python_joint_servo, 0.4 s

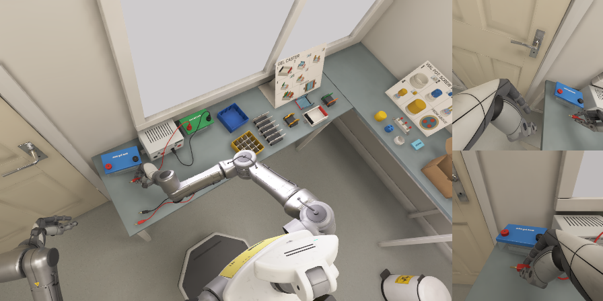R joints 58 12 -81 83 13 -60 126, 656 189 850, 10 55 -83, 97 -24 -4, 0, tips 17 41 133, 17 63 135, 7 47 71, -11 45 62. L joints 9 62 10 110 79 -81 65, 567 461 1021, -2 -72 -70, -83 -37 41, 10, tips 15 -32 134, 16 -69 135, 7 -46 79, -11 -43 71. Torso joints 755. Base. Camera 238 218 2029, 25 -37 -89, -54 -82 18
right.servo_j([1.012, 0.214, -1.410, 1.448, 0.219, -1.053, 2.202])
right.gripper.move(0.000)
right.move_thumb(0.017, 0.041, 0.133)
right.move_index(0.017, 0.063, 0.135)
right.move_middle(0.007, 0.047, 0.071)
right.move_ring(-0.011, 0.045, 0.062)
left.servo_j([0.162, 1.076, 0.177, 1.924, 1.377, -1.420, 1.128])
left.gripper.move(0.010)
left.move_thumb(0.015, -0.032, 0.134)
left.move_index(0.016, -0.069, 0.135)
left.move_middle(0.007, -0.046, 0.079)
left.move_ring(-0.011, -0.043, 0.071)
torso.move(0.755)
base.move(0.000, 0.000, 0.000)

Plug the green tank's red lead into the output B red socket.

right.servo_j([0.862, 0.312, -1.273, 1.694, 0.142, -1.375, 2.488])
right.move_thumb(0.021, 0.074, 0.116)
right.move_index(0.024, 0.027, 0.115)
right.move_middle(0.007, 0.048, 0.068)
right.move_ring(-0.011, 0.047, 0.060)
left.servo_j([0.162, 1.075, 0.176, 1.922, 1.376, -1.419, 1.126])
left.move_thumb(0.016, -0.032, 0.134)
left.move_index(0.016, -0.068, 0.135)
left.move_middle(0.007, -0.047, 0.079)
